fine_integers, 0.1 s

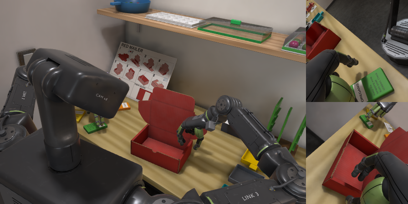R 480 -123 130, 0 0 -100, 7 100 0, 36, tips 15 21 125, 24 72 125, 6 73 125, -10 40 66, -22 39 60. L 503 353 61, 0 0 -100, 40 92 0, 96, tips 15 12 123, 23 -101 126, 7 -106 125, -10 -40 66, -21 -39 59. Base. Camera -229 -314 715, 78 39 -50, 47 -88 6
48045,-12327,12952,1098,31359,25,3649,1498,2107,12467,2400,7220,12502,576,7291,12481,-1004,3994,6629,-2156,3882,5989,50280,35282,6066,6354,30722,6,9600,1516,1215,12304,2339,-10131,12570,654,-10604,12543,-1003,-4014,6623,-2083,-3934,5944,0,0,0

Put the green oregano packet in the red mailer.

48017,-12315,12970,1097,31368,27,3666,1489,2137,12463,2404,7225,12500,552,7294,12463,-1007,3997,6644,-2116,3882,6032,50302,35277,5010,6330,30708,57,9600,1534,1193,12307,2359,-10527,12398,648,-10637,12515,-969,-4033,6589,-2135,-3944,5974,-6,-9,2
